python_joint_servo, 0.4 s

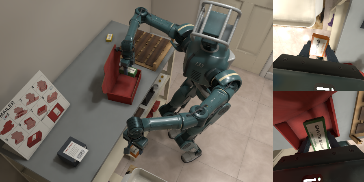R joints 105 55 -101 110 -81 89 -78, 429 -237 142, 0 1 -100, -74 -67 0, 54. L joints 106 28 -96 39 -83 102 -140, 613 327 233, -1 2 -100, 49 -87 -2, 49. Torso joints 369. Base. Camera 815 818 1365, -24 -57 -79, -92 39 0
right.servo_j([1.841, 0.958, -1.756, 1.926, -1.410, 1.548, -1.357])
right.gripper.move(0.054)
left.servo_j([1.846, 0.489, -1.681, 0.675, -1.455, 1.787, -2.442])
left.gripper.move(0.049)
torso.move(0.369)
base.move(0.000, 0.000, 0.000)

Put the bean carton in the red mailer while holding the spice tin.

right.servo_j([1.787, 0.874, -1.752, 1.808, -1.437, 1.509, -1.548])
right.gripper.move(0.046)
left.servo_j([1.845, 0.487, -1.680, 0.670, -1.454, 1.788, -2.444])
left.gripper.move(0.041)
